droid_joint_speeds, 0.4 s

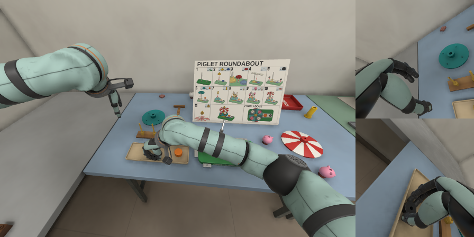R joints 86 12 -61 79 89 -71 15, 482 186 17, 0 1 -100, 13 99 1, 20, tips 13 21 104, 20 53 106, 5 54 105. L joints 105 87 -70 119 110 -114 125, 535 300 209, -1 0 -100, -84 -54 1, 50, tips 12 -8 105, 20 -71 105, 5 -71 105. Torso joints 136. Base. Head 11 26. Camera 229 19 469, 73 17 -67, 18 -98 -5

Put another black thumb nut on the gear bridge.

[0.10, 0.19, 0.08, 0.23, 0.18, -0.16, 0.15, 0.93, 0.000, -0.007, 0.002, 0.002, -0.004, -0.001, 0.000, -0.003, 0.001, 0.00, 0.00, 0.00, 0.00, 0.00, -0.01, 0.01, 0.37, 0.000, 0.000, 0.000, 0.000, 0.000, 0.000, 0.000, 0.000, 0.000, 0.000, 0.000, 0.000, 0.000, 0.00, 0.00]
